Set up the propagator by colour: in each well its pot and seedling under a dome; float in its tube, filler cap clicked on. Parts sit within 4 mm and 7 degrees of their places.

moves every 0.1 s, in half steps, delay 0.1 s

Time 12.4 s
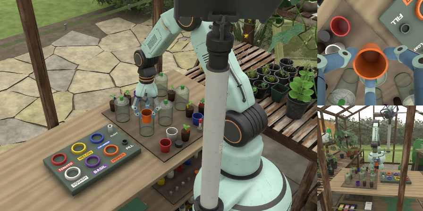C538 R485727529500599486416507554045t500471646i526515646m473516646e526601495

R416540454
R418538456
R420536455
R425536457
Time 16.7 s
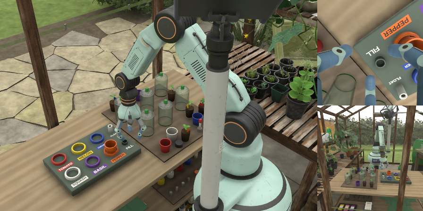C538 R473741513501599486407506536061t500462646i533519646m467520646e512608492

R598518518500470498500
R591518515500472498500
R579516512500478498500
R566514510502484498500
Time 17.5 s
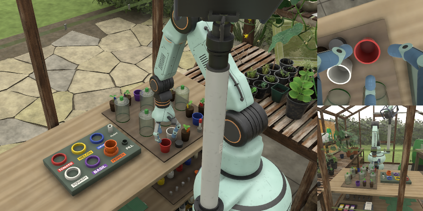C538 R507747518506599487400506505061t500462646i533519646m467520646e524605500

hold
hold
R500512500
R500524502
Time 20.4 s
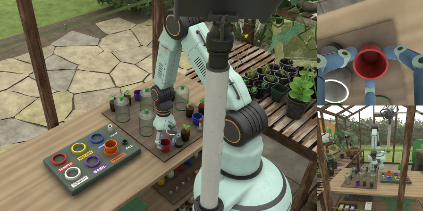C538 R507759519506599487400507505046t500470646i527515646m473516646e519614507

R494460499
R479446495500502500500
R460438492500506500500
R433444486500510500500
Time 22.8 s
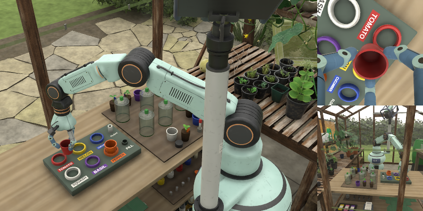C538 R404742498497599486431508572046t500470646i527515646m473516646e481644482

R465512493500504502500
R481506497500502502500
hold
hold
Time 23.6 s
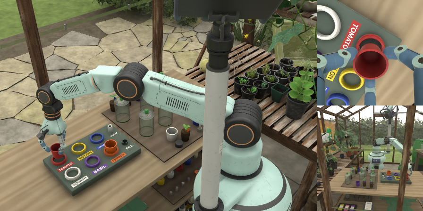C538 R396746497496599487433507574046t500470646i527515646m473516646e477655480

R500524500
R500520500
R500514500i490496497m510493497
R500508500
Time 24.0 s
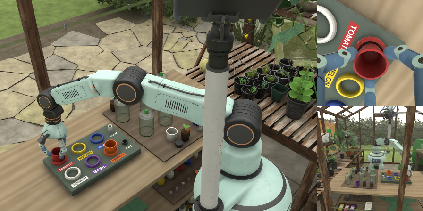C538 R396751497496599487433507574046t500470646i527515646m473516646e477659480

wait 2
Rt500506498i492497497m508496497
Rt500502499i497499499m503498499
Rt500499500i501501500m499500500
Rt500497500i503501500m497501500
Rt500496500i504502500m497502500
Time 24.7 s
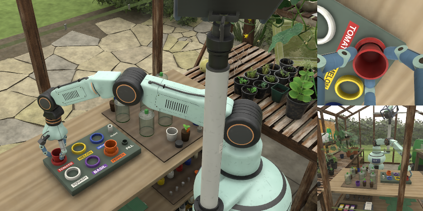C538 R396752497496599487433507574048t500469646i527516646m472516646e476660481

hold
Rt500497500
hold
hold
hold
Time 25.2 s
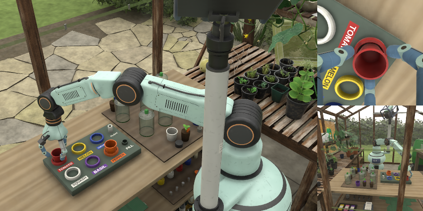C538 R396752497496599487433507574056t500464646i531518646m469518646e476660481

R500478500
R502454500
R509432505
R522426513500502500500
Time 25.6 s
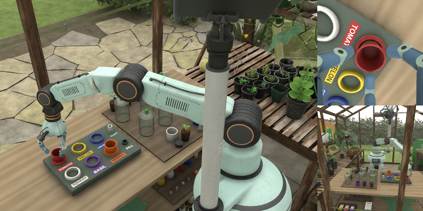C538 R397745497496599487433507574056t500464646i531518646m469518646e477656480

R551438529502506500500
R580460545502508498500
R595474552502508498500
R597480554502510498500
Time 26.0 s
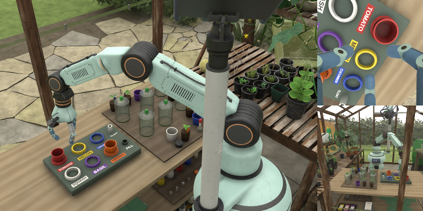C538 R410734504495599488436506577056t500464646i531518646m469518646e484637483

R597482552502512498500
R595482552502512498500
R595482552502514498500
R595482552502514498500
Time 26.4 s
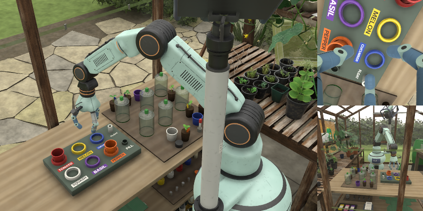C538 R431730515494599490443505582056t500464646i531518646m469518646e497621488

R595482552502514498500
R595482552504516497500
R595482552503516495500
R595482552501516496500
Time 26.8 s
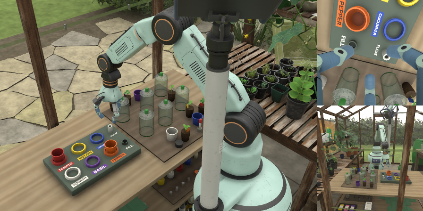C538 R452726527494600492454504589056t500464646i531518646m469518646e509610492

R595484552502516498500
R595486552504516497500
R595490552503518495500
R593496553503518495500
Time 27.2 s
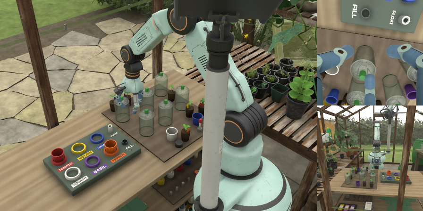C538 R474723538495600495465503594056t500464646i531518646m469518646e521604495

R595502554502516498500
R595506554502516498500
R595508552503516495500
R595510552503516495500
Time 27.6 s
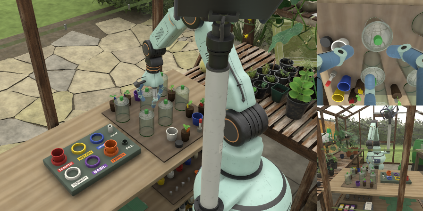C538 R495723550496600496478503597056t500464646i531518646m469518646e531601499

R597512552501516496500
R597512552502516498500
R595516552504514497500
R593520553503514495500
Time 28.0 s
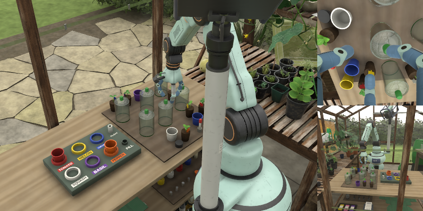C538 R516726561497600498490501599056t500464646i531518646m469518646e539602505

R591528553501514496500
R591534551502512498500
R588536549502510498500
R584534546502508498500
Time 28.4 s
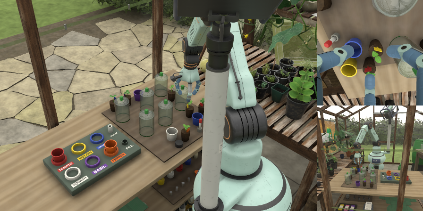C538 R537732573498600499499501600057t500464646i531518646m469518646e547606513

R573528540502508498500
R562524533502506498500
R546518525502504498500
R533514519
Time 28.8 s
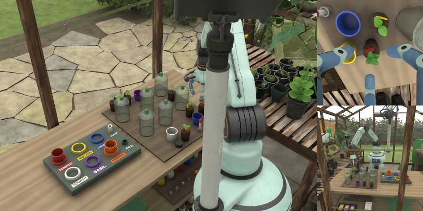C538 R552738581499600500504500600057t500464646i531518646m469518646e554612521

R518506509
R504502501
hold
hold
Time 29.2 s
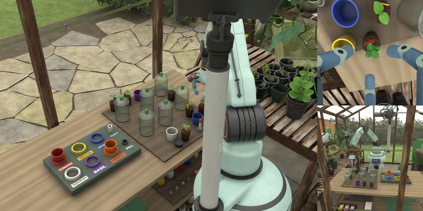C538 R556739583500600500505500600057t500464646i531518646m469518646e557614523

R498512502
R496526503
R496540503
R498548500
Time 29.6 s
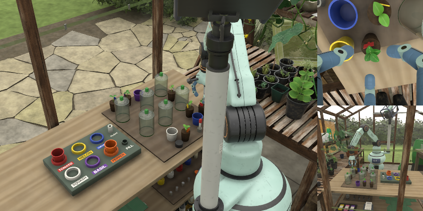C538 R555743583500600500505500600057t500464646i531518646m469518646e556616524

R500550500
R500546500
R500536500
R500524500
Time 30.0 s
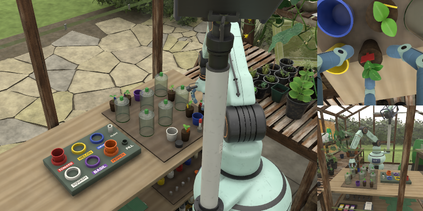C538 R555754583500600500505500600057t500464646i531518646m469518646e556622529

R500512500
hold
hold
Rt500504500i497498500m504498500
hold
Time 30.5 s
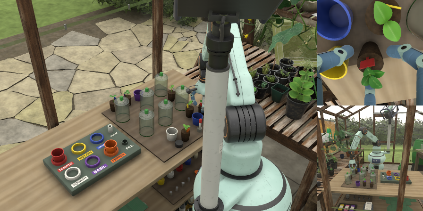C538 R555756583500600500505500600056t500464646i531518646m469518646e556624531

Rt500504500i497498500m504498500
Rt500504500i497498500m504498500
Rt500504500i497498500m504498500
Rt500504500i497498500m504498500
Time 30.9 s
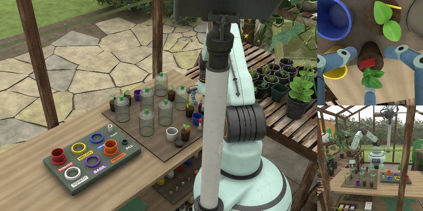C538 R555756583500600500505500600046t500470646i527516646m474515646e556624531

Rt500504500i497498500m504498500
Rt500504500i497498500m504498500
Rt500504500i497498500m499500500
Rt500499500i500500501m499500500
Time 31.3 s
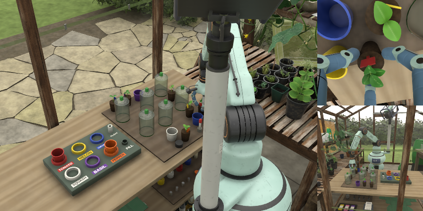C538 R555756583500600500505500600039t500474646i524514646m477514647e556624531

Rt500502499i497498499m505497498
Rt500503499i496498499m507496498
Ri496498498
hold
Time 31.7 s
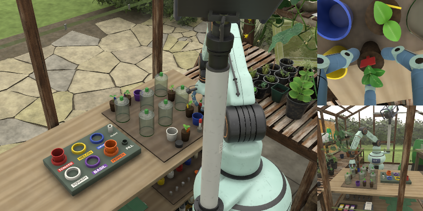C538 R555756583500600500505500600038t500474646i524513646m477513646e556624531

hold
R500478500
R498454500
R495432497
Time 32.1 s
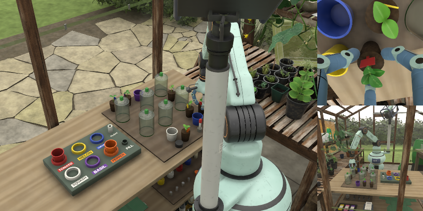C538 R555753583500600500505500600037t500474646i524513646m477513646e556623530

R491414493
R482400491
R474400486t500504499i496498499
R456410476i495498499m506497498
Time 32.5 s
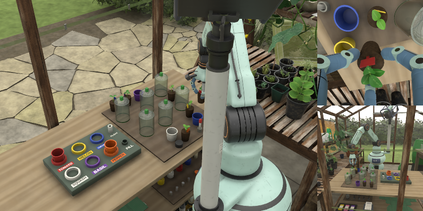C538 R552733581500600501505499600037t500474646i524513646m477513646e555612521

R438430465t500505498i494497498m507496497
R418450456
R410468451
R405476448t500504499i495498499m505497498
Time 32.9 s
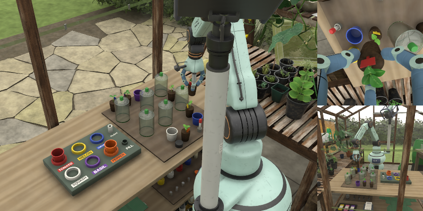C538 R537719573500600501505499600037t500475646i524513646m478513646e550602509

R407478447m506496498
R407480449i494497498
R405482448t500505498
R403484446t500504498i495498498
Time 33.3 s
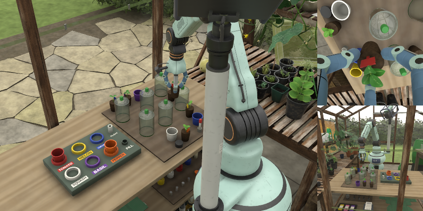C538 R516715562501600501505499600037t500475646i524513646m478513646e542598500

R403490446t500503499i496499499m505497499
R405494448t500504499i495498499m506497498
R403496448i495497498m507496497
R403500446t500505498i494497498
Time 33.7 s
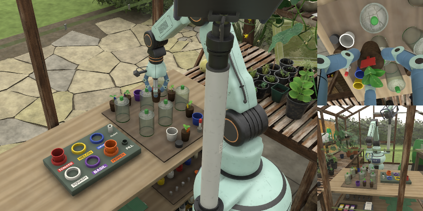C538 R495712550501600501505499600037t500475646i524514646m478514647e535597494

R405504446
R407512447
R405518448
R405522448t500504499i495498498m505497498
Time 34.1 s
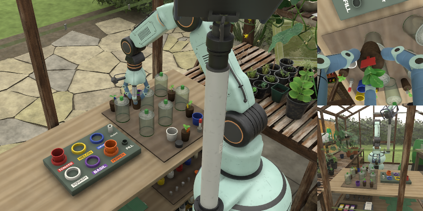C538 R473714538501600500505500600036t500475646i524513646m478513646e525599491

R407522449m506496498
R405524448i494497498m507496498
R405524446
R405524448t500505498
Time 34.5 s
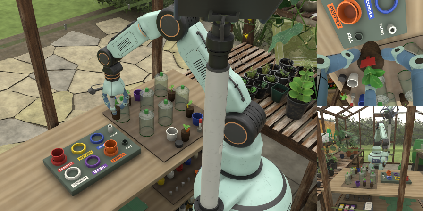C538 R452719527501600500505500600037t500475646i523513646m478513646e513606489

R405524450
R407524449t500504499i495498499m506496498
R407522447t500504498i494498498m507496497
R407522447
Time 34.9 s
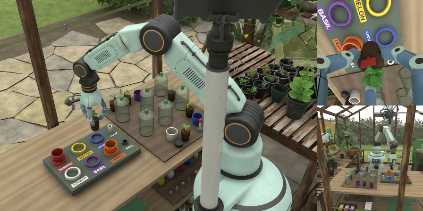C538 R431724516501600500505500600037t500475646i524513646m478514647e500616485

R407524447
R410524451t500504499i495498499m506496498
R414522452i494497498
R425520457
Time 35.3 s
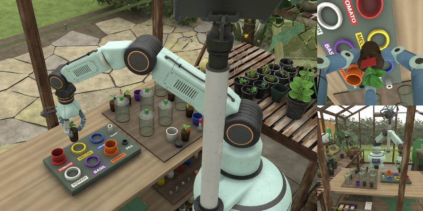C538 R411729504501600500505500600037t500475646i524514646m478513647e487630480

R438516465m507496497
R454512475i496498499m506497498
R467508483t500503499i497499499m505497498
R480504491
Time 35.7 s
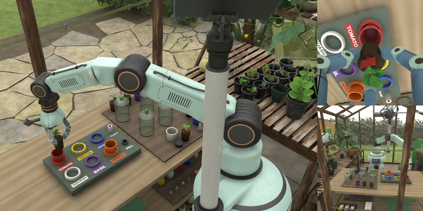C538 R398733497500600500505500600037t500475646i524513646m478513647e479645476

Ri496499499
R500500500
hold
R500502500
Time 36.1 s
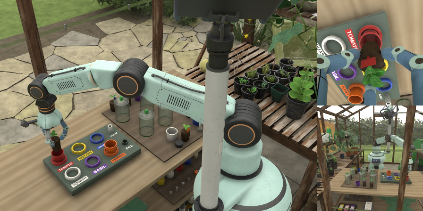C538 R396733496500600500505500600037t500475646i524514646m478514647e478648476

R500512500
R500524498
R500536498
R500542500
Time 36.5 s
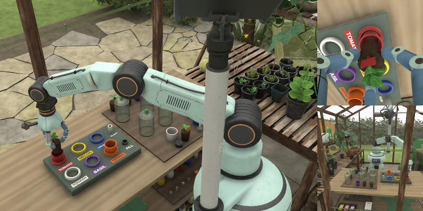C538 R396737496500600500505500600037t500475646i524514646m478514647e477650476

R500542502
R500536500
R500530500
R500522500
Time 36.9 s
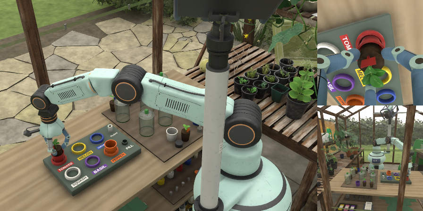C538 R396745496500600500505500600037t500475646i524514646m478514647e476654476

R500510500
hold
hold
Rt500501499i498499499m502499499
Rt500501500i499500500m501500500
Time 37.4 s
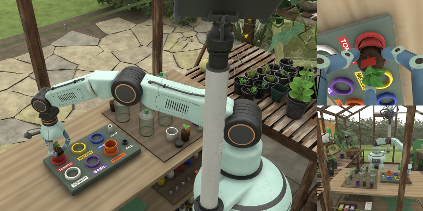C538 R396747496500600500505500600037t500475646i524514646m478514647e476656476

Rt500498500i502501500m498501500
Rt500496500i504502500m497502500
hold
Ri501501500m498501500
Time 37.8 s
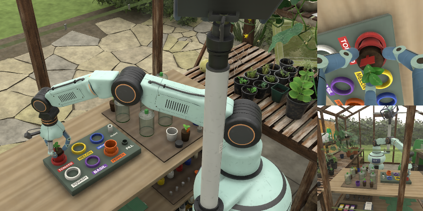C538 R396747496500600500505500600043t500471646i526515647m475515647e476656476

Rt500498500m498501500
hold
Rm499500500
hold
Ri501500500
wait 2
R500480500t500493501i506504500m494503500
R500456500
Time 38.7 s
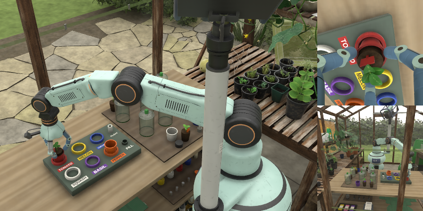C538 R396747496500600500505500600048t500469646i528516647m473516647e476656476

R502434500t500494500i505503500
R505420503
R524418513500504500500
R550430523500508498500
